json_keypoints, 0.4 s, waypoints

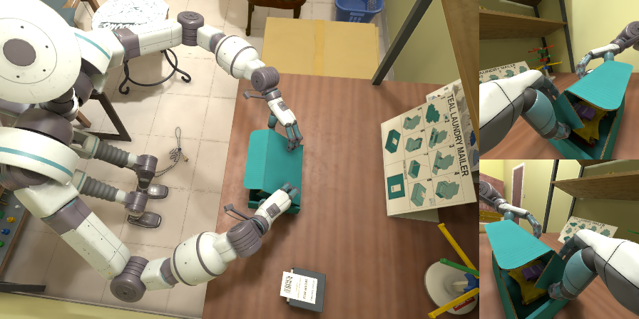R 812 -121 893, 9 53 -85, 77 51 40, 68, tips 21 14 153, 30 102 154, 6 101 154. L 814 93 891, 6 -53 -84, -75 53 -39, 68, tips 21 -14 153, 31 -103 154, 6 -102 155. Base. Camera 750 -447 1881, -8 41 -91, 99 12 -3
{"right": {"points": [800.8, -183.7, 994.0, 778.1, -142.7, 875.1, 845.2, -98.3, 910.0], "thumb": [21.2, 13.6, 152.9], "index": [30.1, 102.2, 154.5], "middle": [5.7, 101.2, 154.5]}, "left": {"points": [806.3, 156.9, 992.6, 780.7, 116.5, 874.0, 847.1, 69.8, 908.4], "thumb": [21.2, -14.0, 153.4], "index": [30.6, -103.3, 154.3], "middle": [5.6, -101.8, 154.9]}, "base": [0.0, 0.0, 0.000]}

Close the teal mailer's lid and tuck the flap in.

{"right": {"points": [800.6, -188.6, 992.2, 779.7, -147.2, 873.6, 844.7, -103.7, 908.1], "thumb": [22.0, 15.0, 152.5], "index": [30.1, 100.3, 154.5], "middle": [5.8, 100.4, 154.5]}, "left": {"points": [808.6, 162.9, 992.0, 783.9, 121.9, 874.2, 847.6, 77.1, 906.5], "thumb": [22.2, -16.9, 153.4], "index": [30.1, -101.3, 154.4], "middle": [5.6, -100.3, 153.9]}, "base": [-0.2, 0.0, 0.000]}
